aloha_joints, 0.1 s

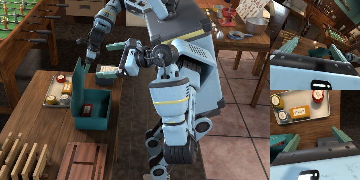R joints 121 53 -119 120 64 -62 75, 475 -252 128, 34 1 -94, 1 -100 0, 110. L joints 44 65 44 140 93 -87 -135, 352 353 518, 87 -38 -31, -27 -90 34, 110. Torso joints 456. Base. Camera 338 1187 1002, -9 -81 -59, -100 7 4
[0.761, 1.131, 0.763, 2.441, 1.627, -1.522, -2.354, 1.00, 2.109, 0.928, -2.083, 2.103, 1.122, -1.082, 1.305, 1.00, 0.456, 0.000, 0.000, 0.000]

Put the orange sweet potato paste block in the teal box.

[0.761, 1.132, 0.763, 2.440, 1.628, -1.523, -2.354, 1.00, 2.089, 0.821, -2.082, 1.900, 1.202, -1.036, 1.248, 1.00, 0.455, 0.000, 0.000, 0.000]
